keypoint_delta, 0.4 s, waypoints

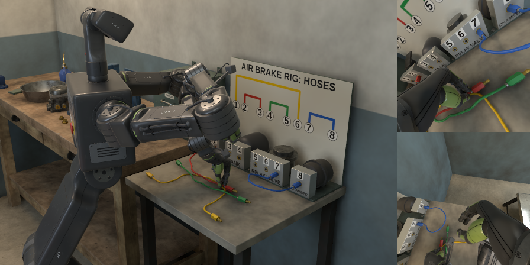R 95 526 1359, 22 81 54, 46 40 -79, 16, tips 15 31 124, 24 62 126, 6 62 125, -10 40 66, -21 39 60. L 78 792 1549, -1 100 -1, -68 -1 -74, 0, tips 16 -37 125, 25 -52 126, 7 -52 126, -10 -41 58, -21 -41 53. Base. Camera 816, 0 36 93, 100 1 0

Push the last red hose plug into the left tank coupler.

R499500501498497503503501496t500500500i500501500m500500500r500501500l500500500 L486482542497497476489501482t507450468i490527485m497524484r500499498l500499499 B500500500
